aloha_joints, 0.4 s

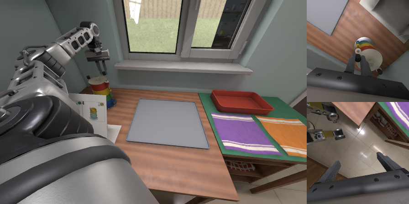R joints 137 62 -123 128 -68 85 -31, 330 -240 1075, 0 0 -100, 100 0 0, 110. L joints 103 88 -85 58 80 -105 30, 304 684 1063, 0 0 -100, -88 48 0, 16. Torso joints 437. Base. Head 45 40. Camera 100 60 1320, 54 54 -64, 71 -71 0
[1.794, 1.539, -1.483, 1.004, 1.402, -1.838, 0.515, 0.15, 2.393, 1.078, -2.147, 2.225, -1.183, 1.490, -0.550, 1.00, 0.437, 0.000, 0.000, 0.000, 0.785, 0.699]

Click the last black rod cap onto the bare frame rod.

[1.789, 1.538, -1.485, 0.996, 1.405, -1.830, 0.502, 0.00, 2.393, 1.078, -2.146, 2.226, -1.183, 1.490, -0.549, 1.00, 0.437, 0.000, 0.000, -0.001, 0.785, 0.699]
